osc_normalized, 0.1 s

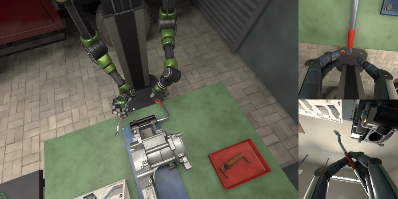R 466 -192 941, 88 -1 48, 15 96 -24, 0, tips 0 -4 141, 12 8 145, -12 1 142. L 375 65 817, -2 2 -100, 0 -100 -2, 39, tips 0 29 146, 12 -28 147, -12 -27 147. Base. Camera 784 -101 1682, -43 10 -90, 32 95 -5

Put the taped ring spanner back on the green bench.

[0.000, -0.015, -0.001, 0.026, 0.003, 0.029, 1.00, 0.000, 0.000, 0.000, 0.000, 0.000, 0.000, 0.000, 0.000, 0.000, 0.000, 0.000, 0.000, 0.000, 0.000, 0.000, 0.37, 0.000, 0.000, 0.000, 0.000, 0.000, 0.000, 0.000, 0.000, 0.000, 0.000, 0.000, 0.000]
